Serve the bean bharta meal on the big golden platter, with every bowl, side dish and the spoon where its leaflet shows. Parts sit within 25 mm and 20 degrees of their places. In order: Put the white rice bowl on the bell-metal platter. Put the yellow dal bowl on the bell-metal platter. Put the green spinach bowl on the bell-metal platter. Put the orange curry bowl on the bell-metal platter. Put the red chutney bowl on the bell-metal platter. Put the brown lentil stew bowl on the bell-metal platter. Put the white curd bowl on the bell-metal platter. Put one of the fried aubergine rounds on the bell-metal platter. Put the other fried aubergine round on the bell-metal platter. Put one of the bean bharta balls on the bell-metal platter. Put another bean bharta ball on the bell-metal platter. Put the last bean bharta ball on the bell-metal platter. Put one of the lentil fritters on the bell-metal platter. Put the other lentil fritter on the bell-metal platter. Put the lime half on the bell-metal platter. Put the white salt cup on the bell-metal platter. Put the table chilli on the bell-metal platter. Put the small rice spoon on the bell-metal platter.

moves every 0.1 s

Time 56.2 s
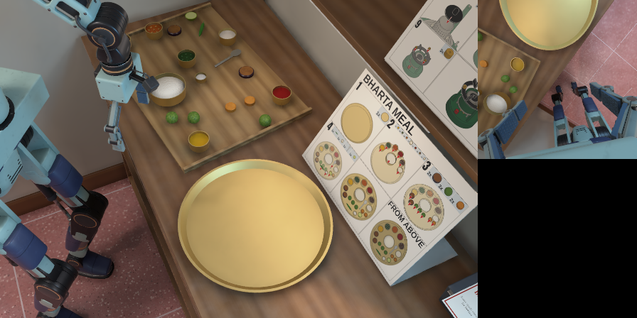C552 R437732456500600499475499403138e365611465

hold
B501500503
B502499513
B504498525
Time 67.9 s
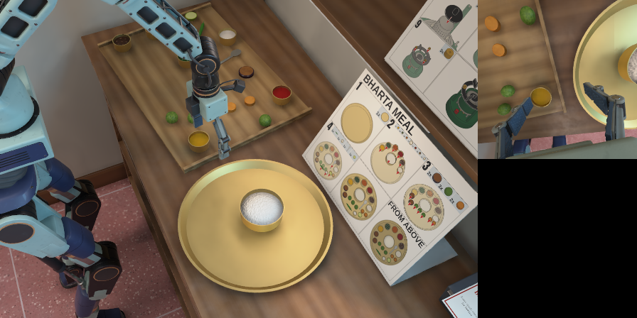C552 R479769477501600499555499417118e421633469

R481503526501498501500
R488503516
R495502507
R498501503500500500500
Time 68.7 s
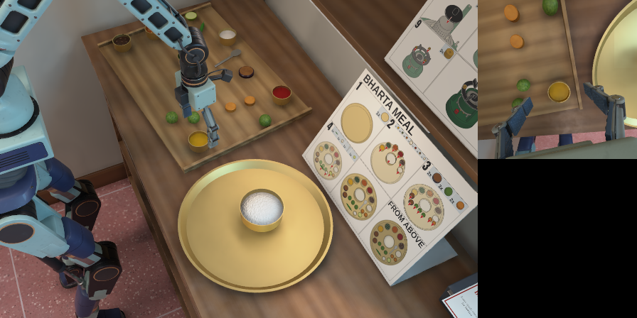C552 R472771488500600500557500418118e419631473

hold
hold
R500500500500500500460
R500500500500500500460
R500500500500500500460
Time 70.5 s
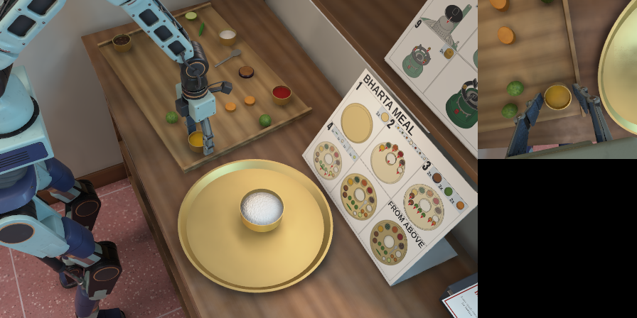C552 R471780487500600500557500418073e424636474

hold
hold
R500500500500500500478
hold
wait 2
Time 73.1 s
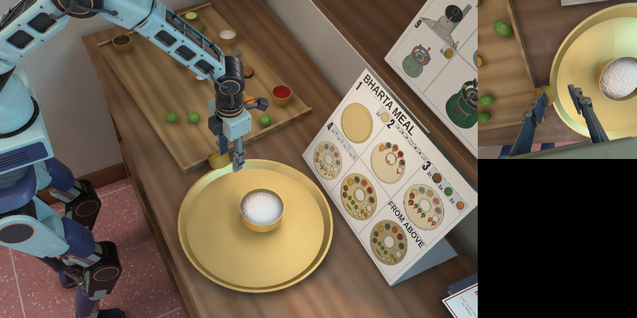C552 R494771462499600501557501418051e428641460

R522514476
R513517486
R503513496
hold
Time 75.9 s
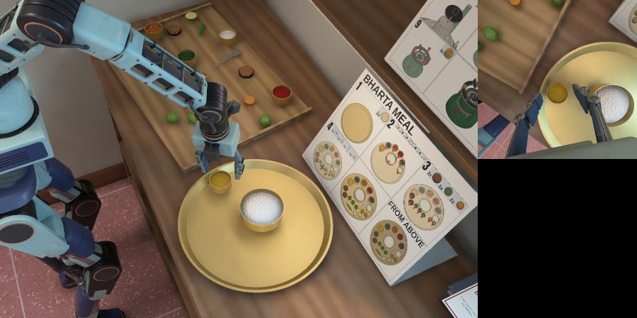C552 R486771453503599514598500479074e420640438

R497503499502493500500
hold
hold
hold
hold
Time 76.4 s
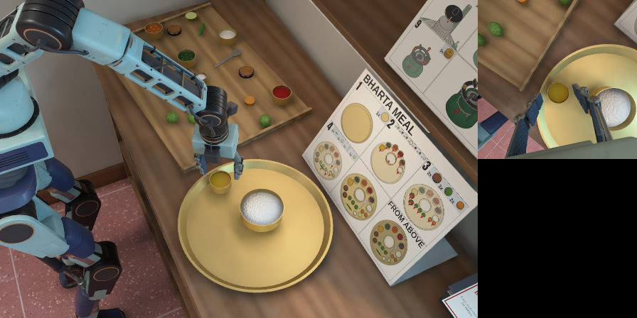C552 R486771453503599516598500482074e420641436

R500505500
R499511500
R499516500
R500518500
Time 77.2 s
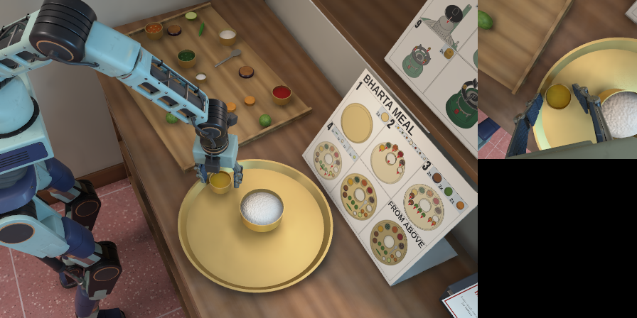C552 R485781453502599516598500482074e424646435

hold
hold
R500500500500500500476
hold
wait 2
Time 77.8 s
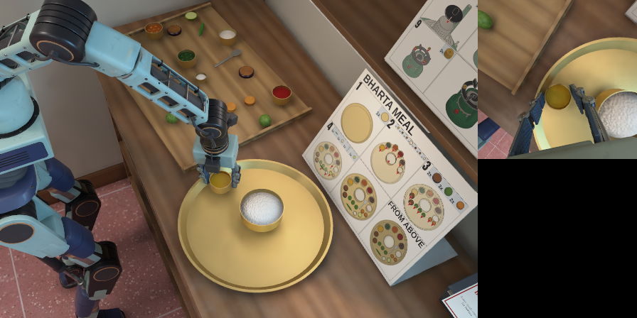C552 R485781453503599516598500482056e424646435

hold
hold
R500500500500500500493
R500500500500500500504
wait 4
R500491500
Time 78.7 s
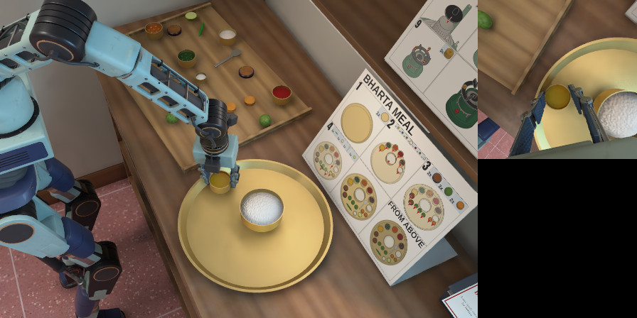C552 R485781453502599516598500482055e424646435

R501483500
R506479502
R514482504500501500500
R526490507500505500500
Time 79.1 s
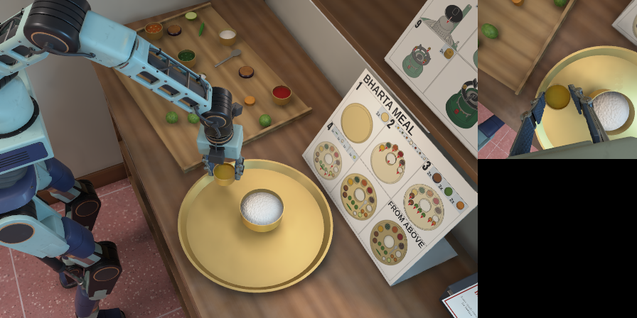C552 R490773454503599515598500481055e423643436

R532501509500508500500
R525513507500506500500
R512520503
R503519500
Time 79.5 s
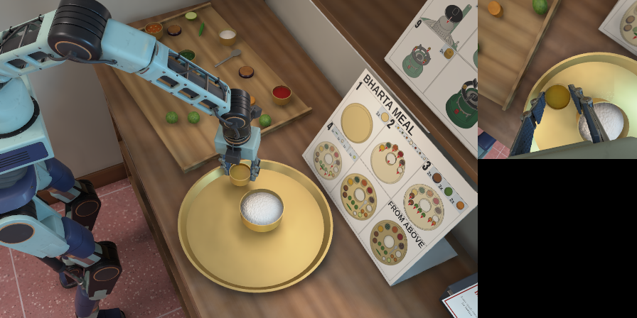C552 R498777457503599515597501474055e429650439

R500514500
R500507500
hold
hold
R500501499499500500510
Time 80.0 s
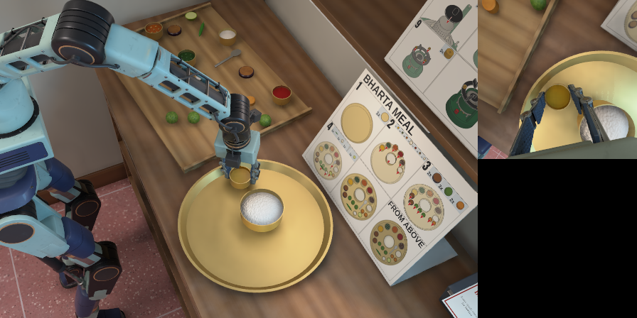C552 R498781457504599515597500474055e431652439

R500501499499500500509
hold
hold
R499496501
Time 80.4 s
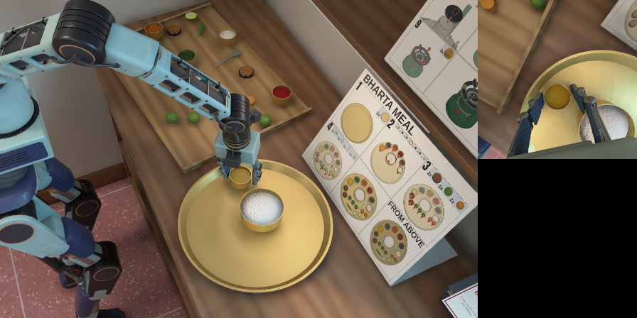C552 R498781457504599514597500474065e431652439

R500488501
R499482503
R496479508
R492482521500501500500
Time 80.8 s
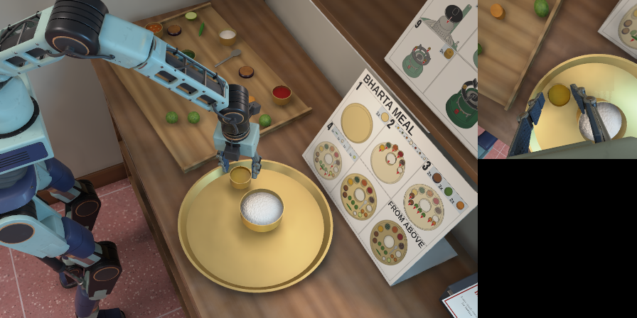C552 R498776458504599514597500474065e428647441

R488486536500503500500
R484492546499504501500
R482497549498506501500
R482500550498507501500
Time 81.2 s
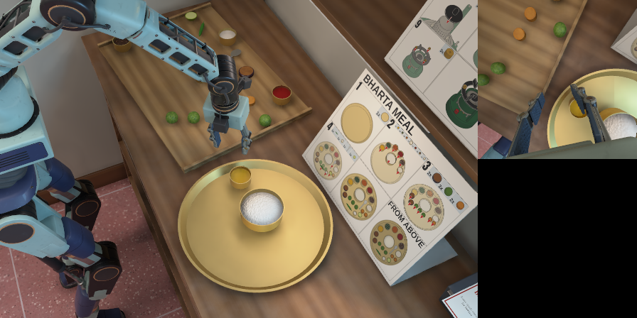C552 R491770476505599513595499468065e426640452

R482500551498507502500
R482500550498507502500
R482500551498507501500
R482500550498507501500
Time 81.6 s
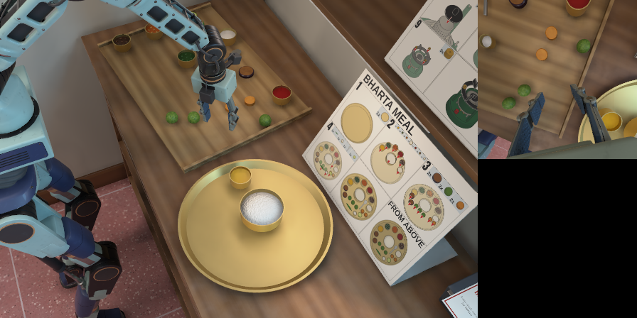C552 R484770498505599509591499458065e424636468

R482500550498507502500
R482500551498508502500
R482500550498508501500
R482500551499507501500
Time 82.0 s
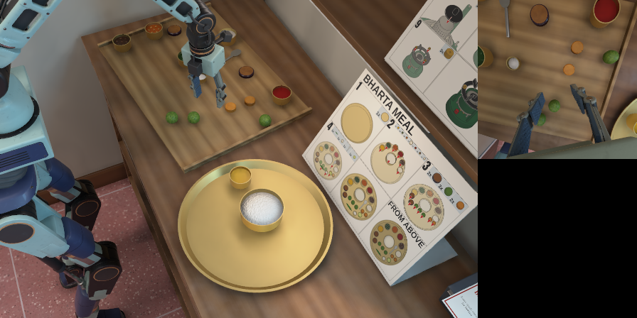C552 R476770520504600505585499447065e422636485

R482500551499507502500
R482500550498507502500
R482501550498507502500
R482500551499507501500
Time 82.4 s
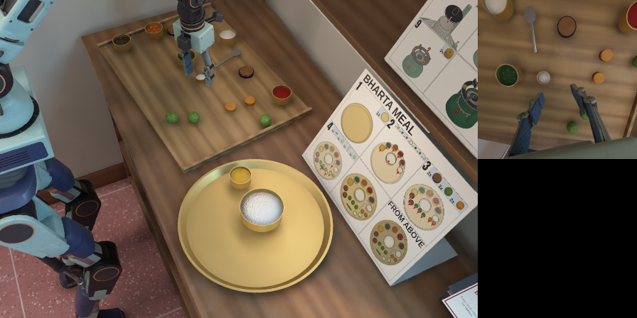C552 R468770543502600502579500439065e419638500

R482500550499507501500
R482501549498507502500
R484501546499506502500
R487502539500505501500
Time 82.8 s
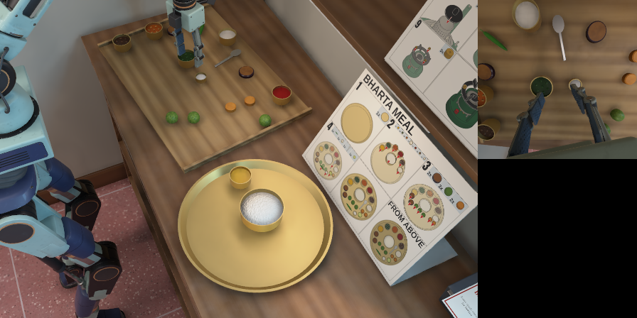C552 R460770564500600500572500431065e415644513

R490502528
R495502516500501500500
R498501506
hold
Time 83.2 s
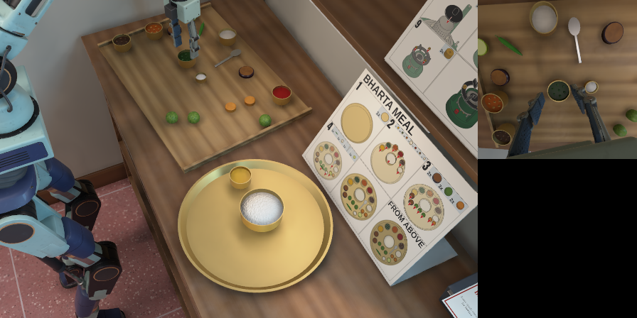C552 R457771572500600499570499429065e414647519

hold
hold
hold
R501505499500500500509
R501511499
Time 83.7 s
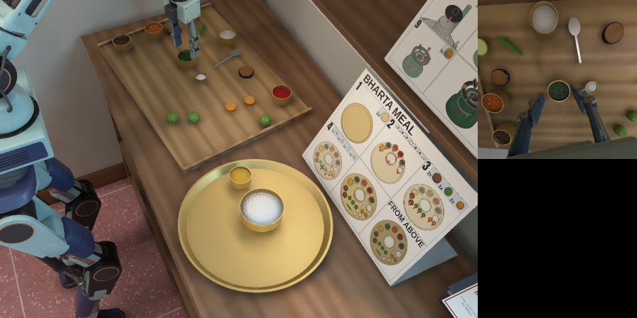C552 R457772572500600499570500429066e414647519

R501516499
R500518500
R500516500
R500511500
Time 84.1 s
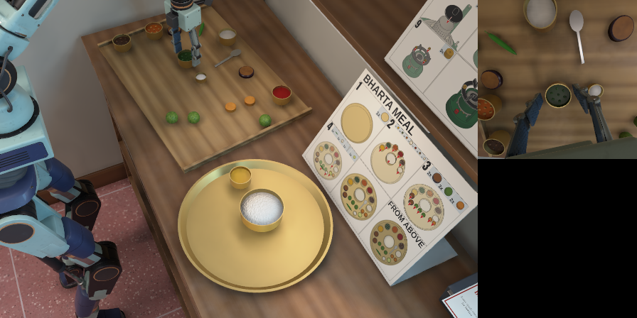C552 R458779572500600499570499429074e416651520

R500505500501500500500
R500501500
hold
hold
R500500500500500500476
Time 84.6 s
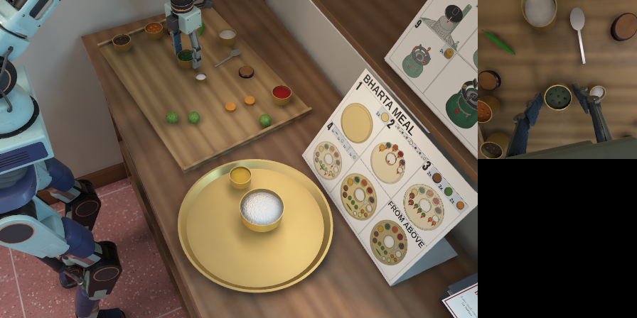C552 R458780572500600500570500429074e416651520

hold
hold
hold
hold
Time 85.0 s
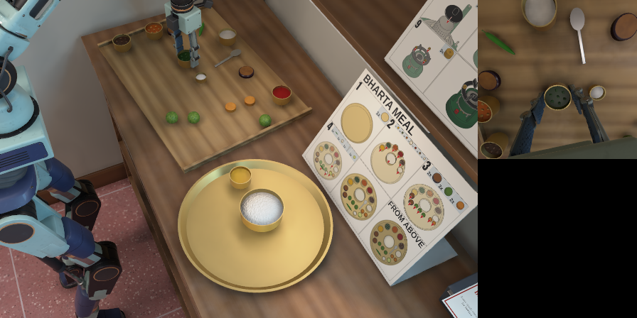C552 R458780572500600500570500429055e416651520

hold
R500500500500500500493
R500500500500500500504
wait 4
R500492500
R500484499
R503478494
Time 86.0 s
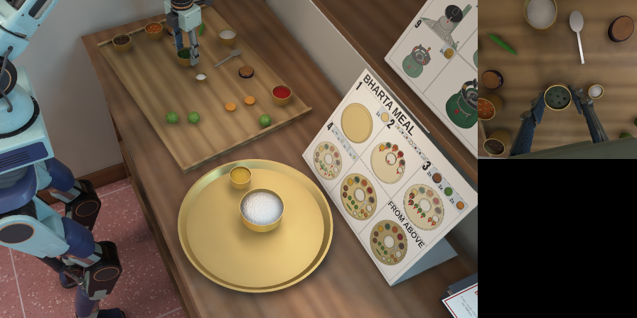C552 R458778572500600500570500429055e416649519

R507478486
R514482473
R519488461
R523493455
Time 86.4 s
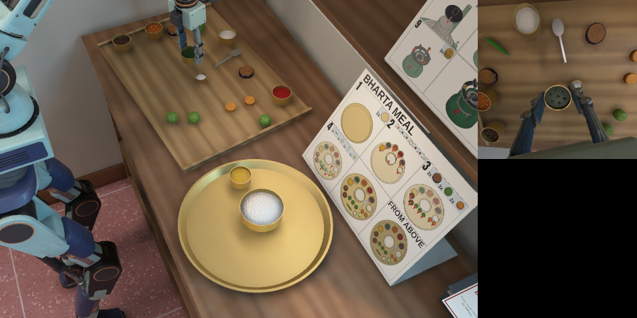C552 R463769561500600500570500429055e416643511

R525495452
R525497452
R525497452
R524498452
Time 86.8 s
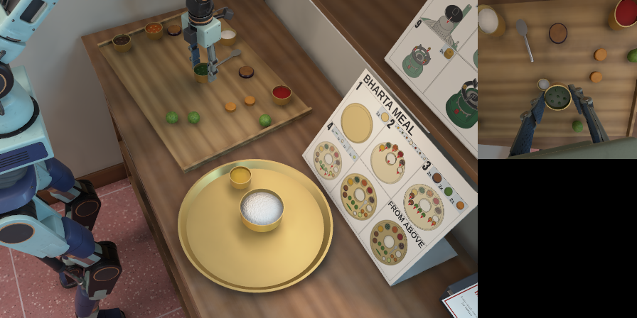C552 R474768540499600500570501429055e421640500

R525498452
R525498452499500499500
R524498453
R524497453
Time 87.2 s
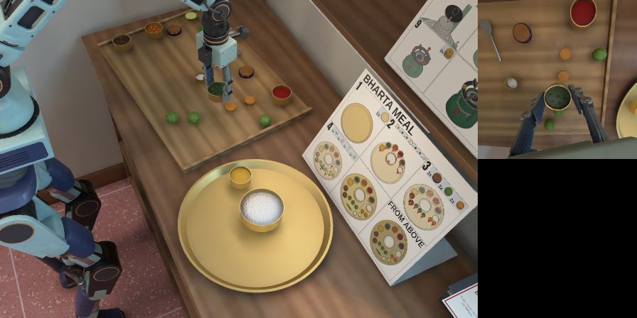C552 R485767519500600500570500429055e425640489

R525497452
R525498452
R525498452
R524498453500500499500
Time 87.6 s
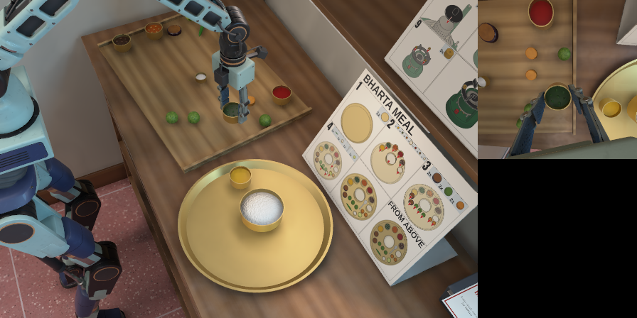C552 R496766498499600500570500429055e429642478

R525497452
R525497452
R525498451
R524502452
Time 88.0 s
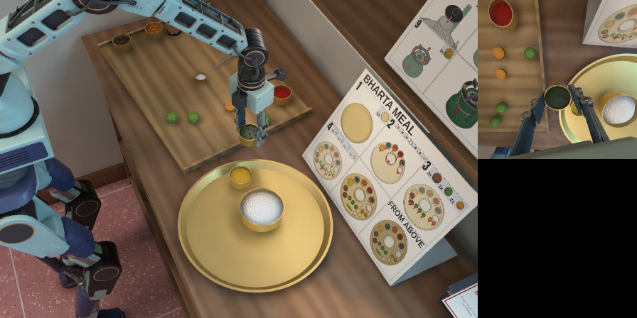C552 R506765477500600500570500429055e433647468

R524506454
R521515460
R517523468
R510529481500500499500
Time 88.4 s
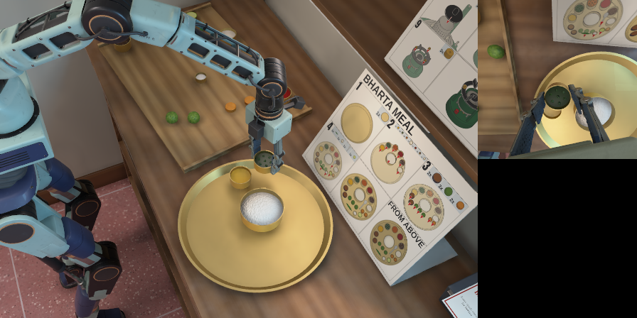C552 R515771459499600500571500429055e439657459

R504529492
R501522499
R500514501
hold
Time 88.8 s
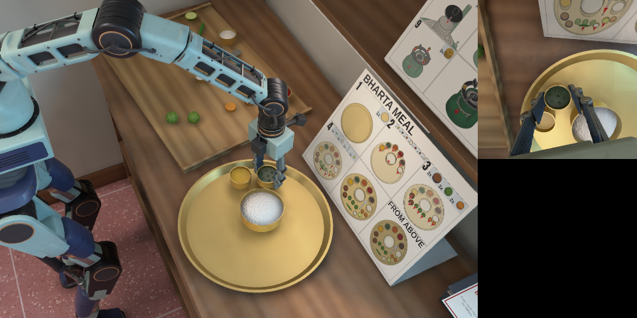C552 R516781457500600500571500429055e442664458

R500501500
hold
hold
R500502500500500500510
R499502500500500500509
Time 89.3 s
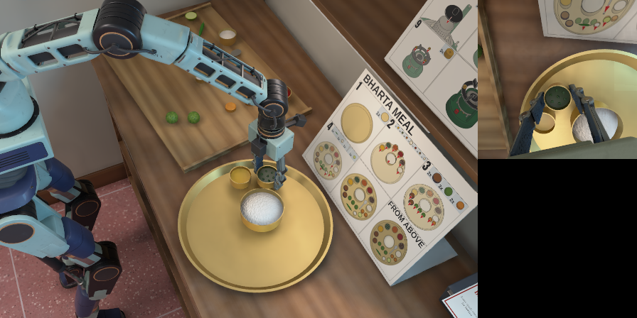C552 R516782457500600500571500429063e442664458

hold
R500499500
R501495500
R501487500
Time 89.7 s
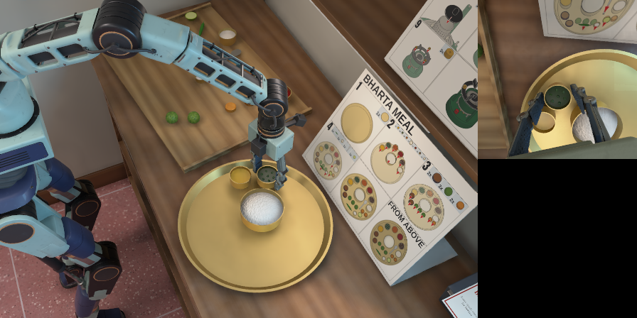C552 R516781457500600500571500429065e442663458

R498481503
R494479509
R488481520500499500500
R481487533e488477511
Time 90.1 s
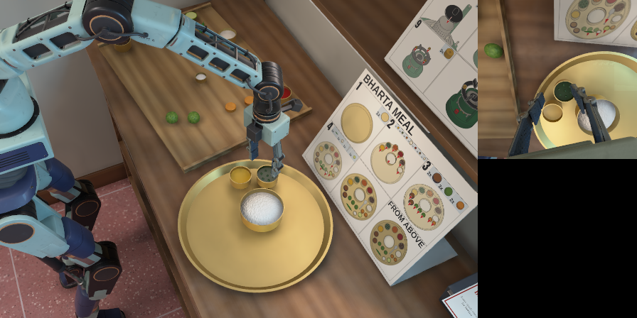C552 R513772463501600500571499430065e439656460

R475492543501498500500e487476515
R473496546501497500500e487478519
R472498547501497500500
R471499547501497500500
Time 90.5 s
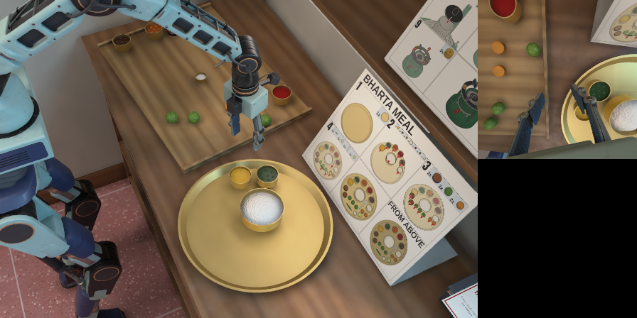C552 R501771483502600501574500432065e433646468

R472500546501496499500
R472500547501496499500
R473499547502497500500
R473499547502497500500
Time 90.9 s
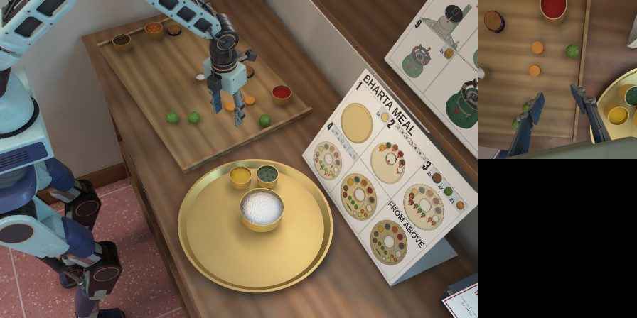C552 R490770501503600503577499436065e427640477

R472500546501496500500
R472500546501496499500
R472500546501496499500
R472499546502497500500
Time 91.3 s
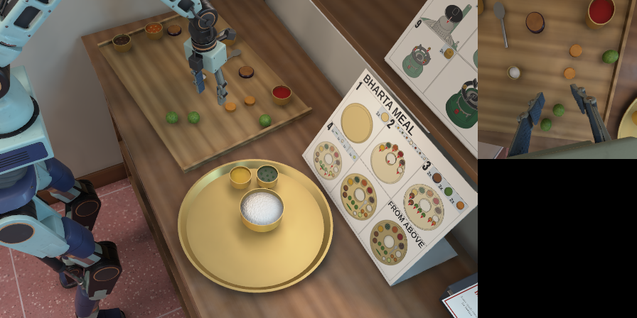C552 R477770524505600505581499441065e422637487

R472499547502497500500
R473500546501496499500
R472500547501496499500
R473499546502497500500
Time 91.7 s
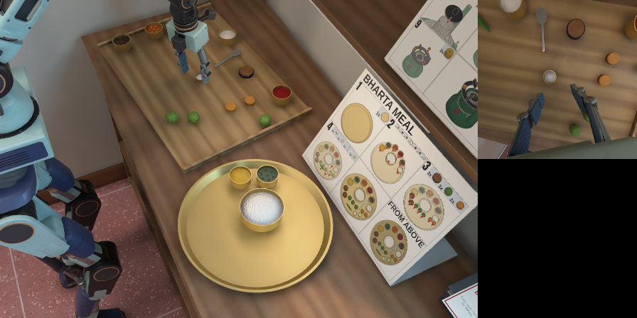C552 R464770544506600507584499445065e417636498

R473499546502497500500
R472500547502496499500
R472500547502496499500
R473500546502496500500
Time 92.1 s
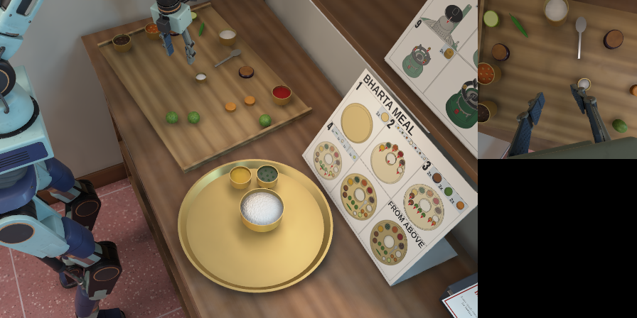C552 R452770565506599510586500450065e411636508

R473500546501496500500
R472500547501497499500
R472499547502497499500
R472499546502496500500
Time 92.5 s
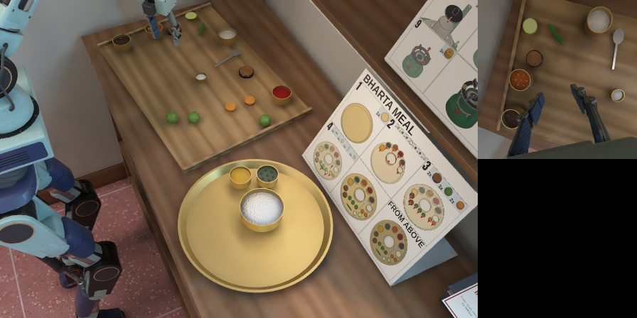C552 R440770585507599512589500454065e406640519

R473500545502496500500
R474501543
R479501536501499499500
R486502525501499500500
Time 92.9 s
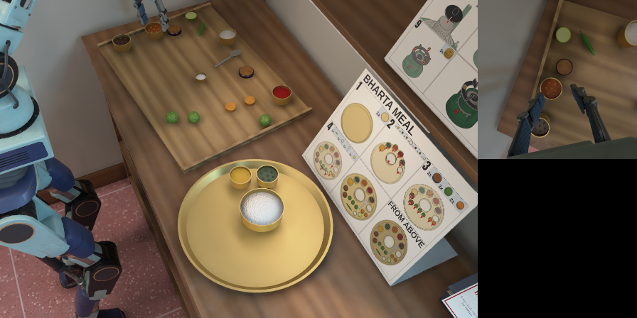C552 R431770601507599513590499457065e400645528

R492502515
hold
R499500501
hold
hold
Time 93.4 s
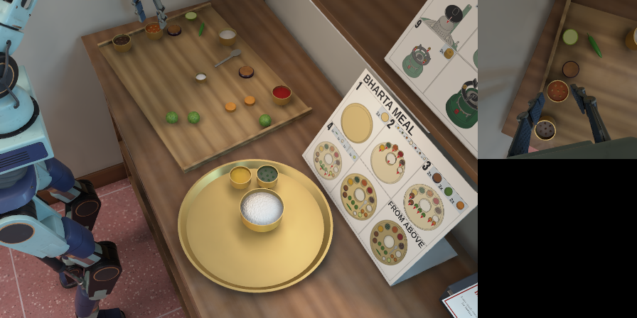C552 R428771605506599514591500458065e399646531

hold
R501504502500500499509
R501510504
R500516504
R500519502
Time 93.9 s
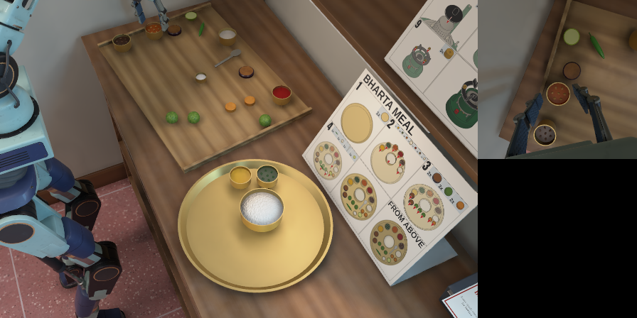C552 R429774606507599514591499458074e399649533

R500516500501500500500
R500512499
R500505500
hold
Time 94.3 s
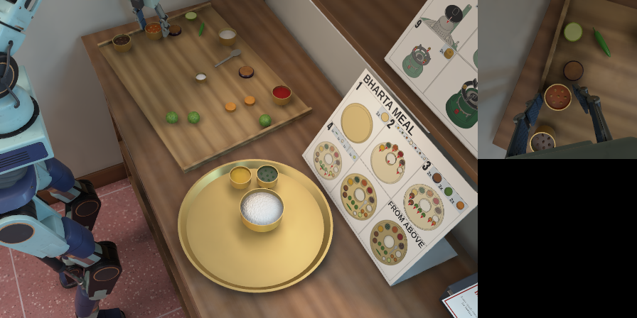C552 R429780606507599514591500458074e400652534

hold
hold
R500500500500500500476
hold
hold
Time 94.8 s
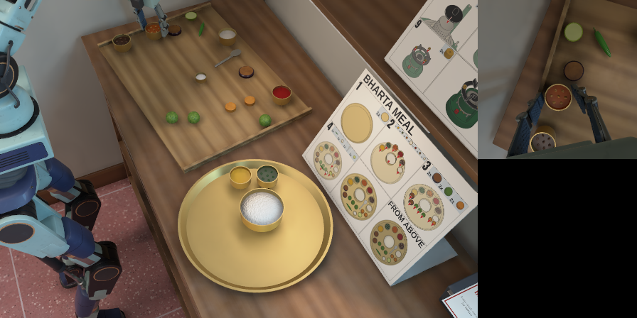C552 R429780606507599515591500458061e400652534

hold
hold
hold
R500500500500500500493
R500500500500500500504
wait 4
R500492500
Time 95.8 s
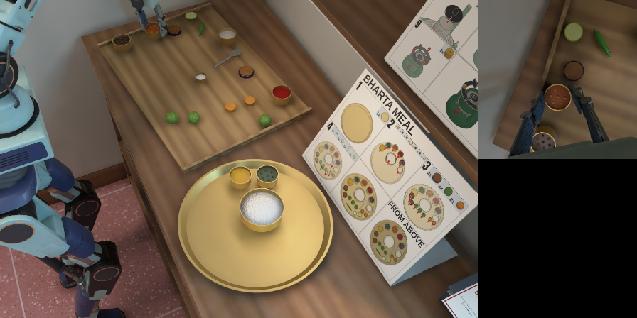C552 R429779606507599514591500458056e400652534

R501484499499500501500
R504481494
R508484488
R515488475500501500500
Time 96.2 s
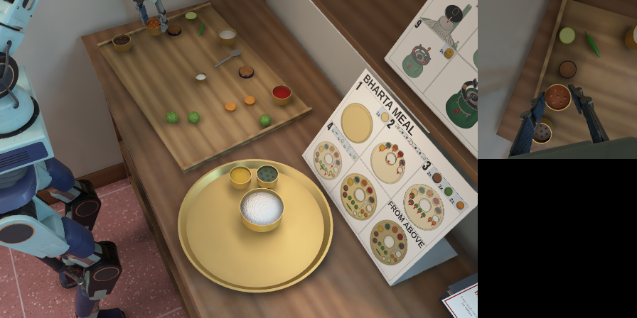C552 R430773603506599514591500458056e401647530

R524491464500502500500
R528494457500504500500
R529496455500506500500
R529498455500507500500
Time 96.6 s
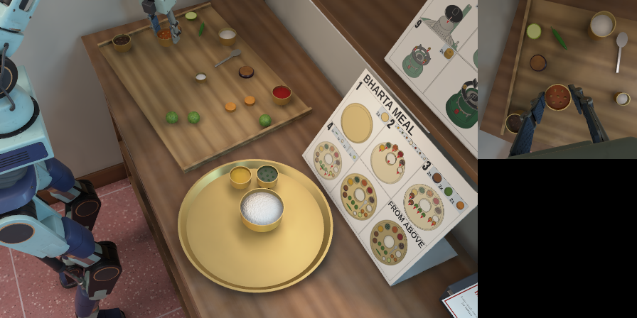C552 R441770586507599514588500452056e405640520

R530498454500507500500
R530497454499507500500
R530498454499507500500
R530498454499507500500
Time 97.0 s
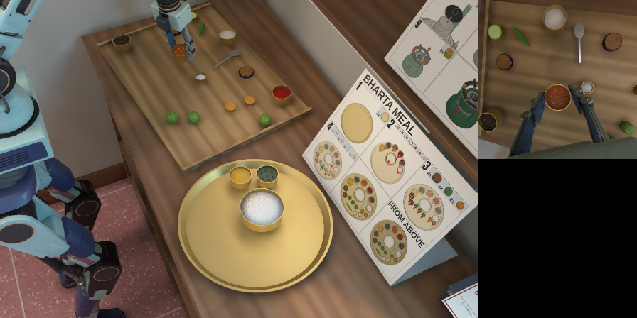C552 R456769564509599513582500442056e411636509

R530498455500507500500
R530497454500508500500
R530497454499508500500
R530498453499507500500
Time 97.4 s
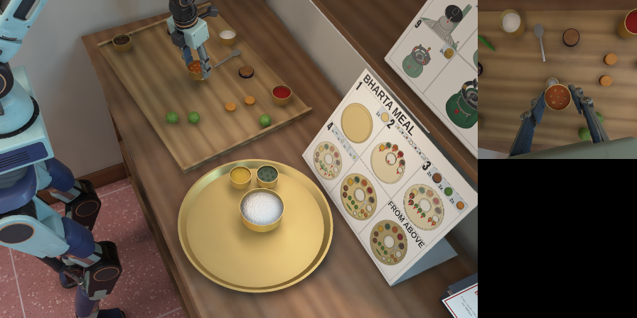C552 R468768546510599512575500434056e415634498

R530498454500507499500
R529497455500507499500
R529497454499507500500
R530498454499508500500
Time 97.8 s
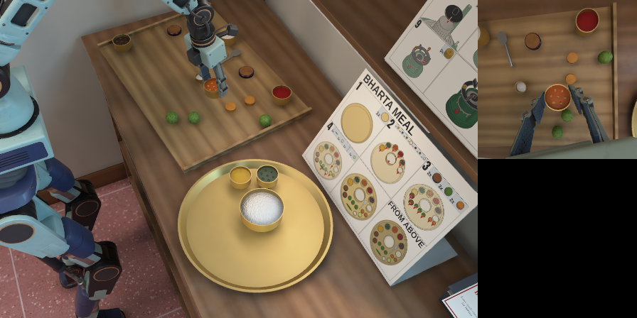C552 R482767523511599510567500426056e420634488

R530498455500508500500
R530498454500507499500
R530497454500507499500
R529497455500507500500
